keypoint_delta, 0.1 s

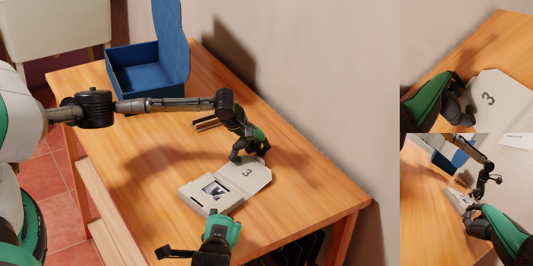R 43 919 756, 8 91 41, 17 -41 89, 0, tips 32 78 95, 29 109 121, 5 40 64, -10 38 59, -22 37 54. L 137 921 1037, -14 99 -6, -88 -16 -44, 29, tips 16 -17 107, 16 -77 108, 6 -43 74, -10 -41 66, -21 -39 60. Camera 924, 0 62 78, 100 0 0

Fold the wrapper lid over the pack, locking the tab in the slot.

R501509502498502490498504491t501501500i498487504m500500500r500500500l500500500 L494504498492497495499500501t500500500i500501500m500500500r500500500l500500500
